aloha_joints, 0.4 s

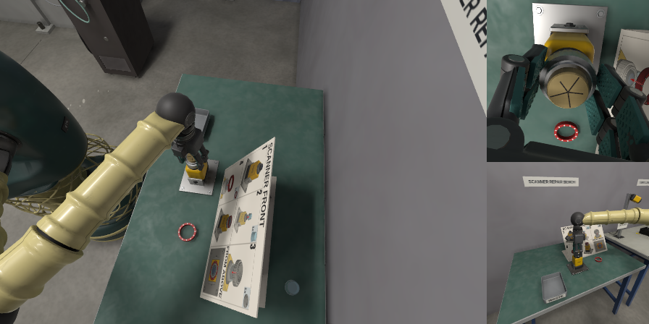R joints 125 51 68 108 112 89 -8, 687 -242 143, 0 0 -100, 87 -49 0, 53. Torso joints 431. Camera 792 -606 813, 7 44 -89, 99 -12 2
[2.178, 0.888, 1.184, 1.886, 1.957, 1.553, -0.143, 0.47, 0.431]

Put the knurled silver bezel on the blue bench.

[2.145, 0.895, 1.235, 1.885, 1.937, 1.579, -0.618, 0.39, 0.430]
